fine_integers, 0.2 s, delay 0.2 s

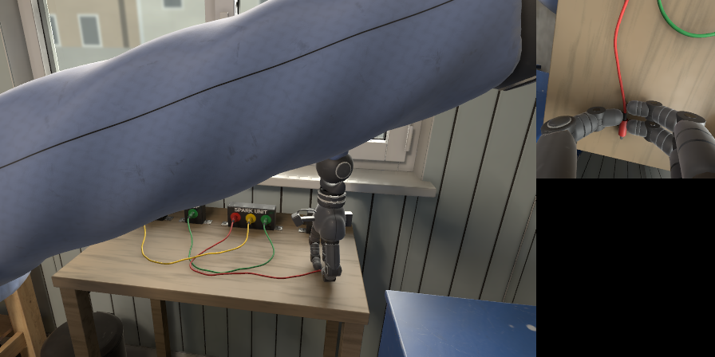R 459 -798 2, 0 0 -100, 100 -8 0, 5, tips 0 -16 159, 15 11 160, -15 12 160. Base. Camera -171 -557 467, 93 -15 -34, -15 -99 2
45863,-79752,209,23023,21333,57,472,0,-1562,15855,1517,1086,16005,-1517,1234,16015,0,0,0

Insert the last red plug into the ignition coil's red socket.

45799,-79742,-237,23052,21354,54,0,0,-995,15570,1517,637,15785,-1517,741,15777,11,-1,1
